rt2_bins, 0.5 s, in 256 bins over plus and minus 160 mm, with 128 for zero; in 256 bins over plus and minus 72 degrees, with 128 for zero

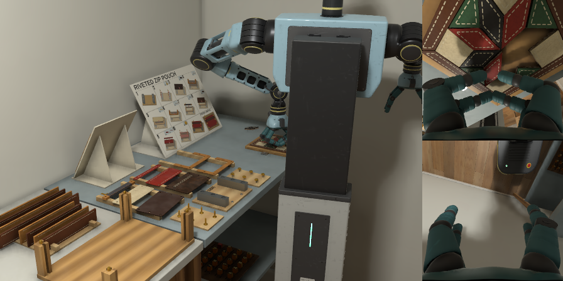R 304 -275 195, 0 0 -100, 0 100 0, 112, tips 19 -66 131, 19 66 131, -19 66 131, -19 -66 131. L 275 172 13, -8 -5 -100, 49 -87 0, 14, tips 19 15 109, 19 -15 109, -19 -6 108, -19 6 108. Base. Camera -1571 -73 739, 90 25 -35, 27 -96 0

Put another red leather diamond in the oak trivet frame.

0 128 128 128 128 128 128 0 128 128 128 128 128 128 128 128 128 128 128 128 127 128 127 128 128 128 230 128 131 130 128 122 131 128 123 131 128 131 131 128 128 128
